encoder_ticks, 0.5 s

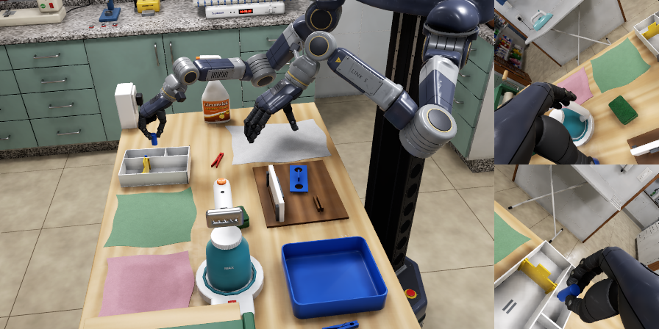R joints 55 47 -52 72 21 -65 24, 600 -455 132, 7 -3 -100, 89 -46 7, 9, tips 15 35 124, 24 60 125, 6 58 125, -10 43 56, -22 42 51. L joints 24 77 -62 98 55 -90 36, 516 29 322, 0 1 -100, -90 43 1, 96, tips 15 12 123, 21 -106 124, 4 -106 125, -13 -107 122, -28 -104 102. Torso joints 701. Base. Camera 1206 806 936, -51 -65 -57, -77 64 -4
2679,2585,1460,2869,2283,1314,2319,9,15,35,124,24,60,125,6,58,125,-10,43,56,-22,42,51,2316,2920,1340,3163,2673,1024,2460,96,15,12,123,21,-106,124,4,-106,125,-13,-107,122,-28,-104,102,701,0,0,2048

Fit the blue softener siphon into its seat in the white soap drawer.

2628,2618,1480,2711,2235,1396,2390,0,16,53,117,22,51,121,5,49,121,-10,43,56,-22,42,51,2316,2920,1340,3164,2674,1023,2460,96,15,12,123,21,-106,124,4,-106,125,-13,-107,122,-28,-104,102,701,0,0,2048
